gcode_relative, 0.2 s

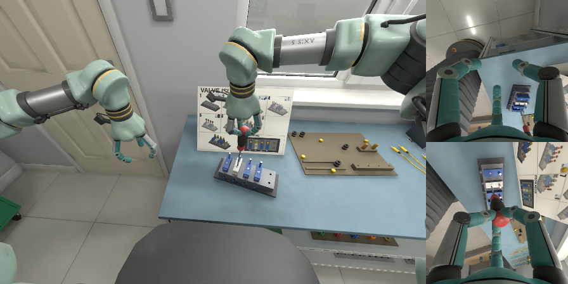R 500 -52 1040, 12 -13 -98, 64 -75 17, 12, tips 0 -10 142, 13 7 144, -15 7 144. L 439 274 980, 0 0 -100, 95 32 0, 63, tips 0 39 147, 34 -20 147, -34 -20 146. Base. Head 5 46. Camera 107 8 1392, 69 6 -72, 8 -100 0

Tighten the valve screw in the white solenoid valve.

T1 G91 G1 X-1.8 Y-2.4 Z0.0 A0.0 B0.0 C20.1 S0.0
